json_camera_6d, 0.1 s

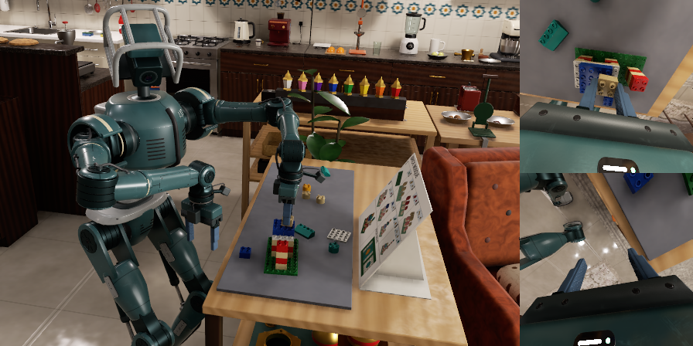R -164 193 1381, -3 92 39, 84 23 -48, 75. L 80 131 1419, -4 92 39, -19 38 -91, 30. Base. Camera 811, 3 -92 -39
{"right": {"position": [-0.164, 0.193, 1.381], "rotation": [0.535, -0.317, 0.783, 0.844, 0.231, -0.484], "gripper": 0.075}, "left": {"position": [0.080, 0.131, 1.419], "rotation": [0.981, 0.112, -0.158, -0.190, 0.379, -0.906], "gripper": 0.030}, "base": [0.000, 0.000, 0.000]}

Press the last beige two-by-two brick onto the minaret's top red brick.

{"right": {"position": [-0.164, 0.193, 1.381], "rotation": [0.534, -0.317, 0.784, 0.845, 0.230, -0.483], "gripper": 0.075}, "left": {"position": [0.070, 0.153, 1.375], "rotation": [0.992, 0.085, -0.095, -0.121, 0.386, -0.915], "gripper": 0.019}, "base": [0.000, 0.000, 0.000]}
